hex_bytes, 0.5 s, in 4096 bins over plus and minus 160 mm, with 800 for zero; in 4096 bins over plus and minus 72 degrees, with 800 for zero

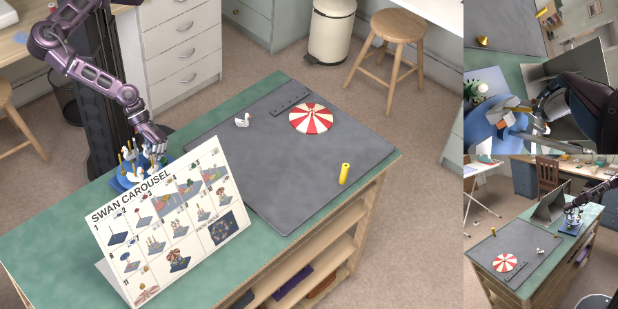R -227 1266 1149, -13 92 -36, 93 0 -36, 5, tips 13 26 104, 13 50 105, 6 37 56, -9 35 50, -18 34 46. Base. Camera 2197, 0 74 68, 100 0 0

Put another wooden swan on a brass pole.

7FA8057EE800800800E367F878A8177F787A81B8008008008008008007F9800809800800800
